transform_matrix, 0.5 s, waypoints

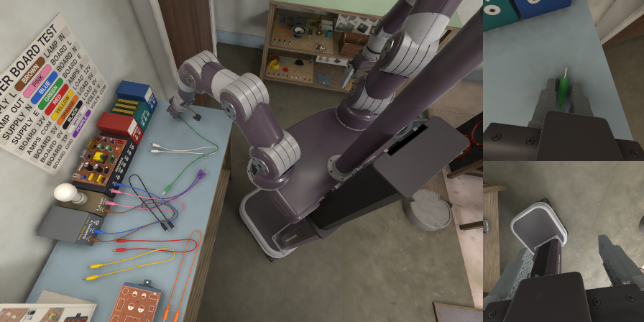R 190 -354 225, 0 0 -100, -35 -94 0, 94. L 603 284 20, 47 14 -87, 28 -96 0, 23. Base. Camera -104 428 872, 35 -27 -90, -56 -82 4
right matrix: 0.938 -0.348 -0.002 0.190 -0.348 -0.938 -0.003 -0.354 -0.001 0.003 -1.000 0.225; gripper: 0.094
left matrix: 0.836 0.280 0.471 0.603 0.245 -0.960 0.135 0.284 0.490 0.002 -0.872 0.020; gripper: 0.023
base: 0.000 0.000 0.000

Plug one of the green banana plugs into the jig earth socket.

right matrix: 0.938 -0.348 -0.002 0.189 -0.348 -0.938 -0.003 -0.354 -0.001 0.003 -1.000 0.225
left matrix: 0.834 0.289 0.471 0.603 0.253 -0.957 0.140 0.283 0.491 0.002 -0.871 0.018; gripper: 0.000
